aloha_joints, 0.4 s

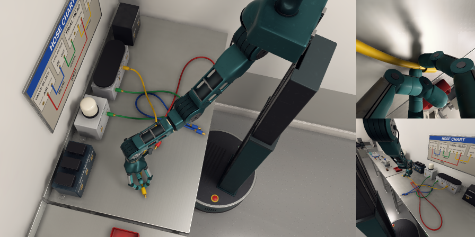R joints -61 35 45 -2 -81 -79, 245 472 9, -48 39 -79, -60 50 62, 20, tips 0 29 107, 12 7 150, -10 6 149. Torso joints 838. Base. Camera 5 755 1440, 16 -40 -90, -88 -47 5
[-1.062, 0.613, 0.784, -0.033, -1.406, -1.381, 0.13, 0.000, 0.029, 0.107, 0.012, 0.007, 0.150, -0.010, 0.006, 0.149, 0.838, 0.000, 0.000, 0.000]

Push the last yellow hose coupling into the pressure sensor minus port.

[-1.056, 0.562, 0.923, -0.035, -1.481, -1.381, 0.03, 0.000, 0.029, 0.106, -0.001, 0.000, 0.143, 0.006, -0.004, 0.137, 0.838, 0.000, 0.000, 0.000]
